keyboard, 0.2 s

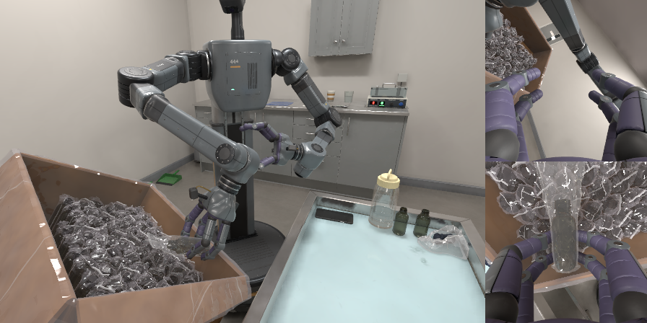R -140 452 551, -50 83 -27, -49 -1 87, 28, tips 22 -25 176, 22 21 175, -22 22 175, -22 -24 175. L -2 248 820, -94 -26 -22, 14 -89 44, 90, tips 22 54 176, 22 -55 176, -22 -55 176, -22 55 176. Camera 619, -1 36 93, 100 3 0

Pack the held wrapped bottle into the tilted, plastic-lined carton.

R> a7 f17 s2 x15 L> x1
